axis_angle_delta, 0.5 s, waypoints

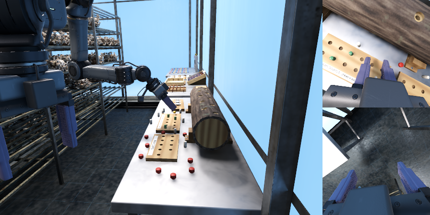R 546 -304 232, 0 0 -100, 0 -100 0, 94. L 419 386 111, 50 38 -78, 66 -75 6, 28. Base. Camera 860 -460 381, -49 83 -28, 86 50 -4

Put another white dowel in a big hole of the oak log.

right position: 0.0 0.0 0.0
left position: -10.6 0.5 -4.7; rotation: -0.64 0.55 0.54 37.9
